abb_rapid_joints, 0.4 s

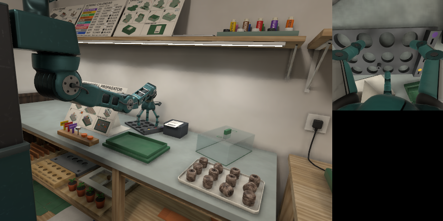R joints -6 65 43 21 -73 148, 716 105 37, 0 0 -100, -78 -62 0, 113, tips 0 -65 153, 56 32 153, -56 32 153. Torso joints 543. Base. Camera -264 -598 421, 84 49 -24, 52 -85 7
MoveAbsJ [-6.1,64.8,42.6,21.0,-73.3,147.7], vmax, fine, tool0;
g_MoveTo 113.3;
Set_thumb [0.0,-65.2,152.6];
Set_index [56.1,32.4,152.6];
Set_middle [-56.1,32.4,152.8];
Set_torso [542.7];
Set_base [0.0,0.0,0.0];

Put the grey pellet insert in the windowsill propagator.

MoveAbsJ [-6.0,63.6,40.4,22.1,-70.8,145.1], vmax, fine, tool0;
g_MoveTo 113.5;
Set_thumb [0.0,-65.0,152.6];
Set_index [56.5,32.4,152.6];
Set_middle [-56.5,32.4,152.8];
Set_base [0.1,0.0,0.0];
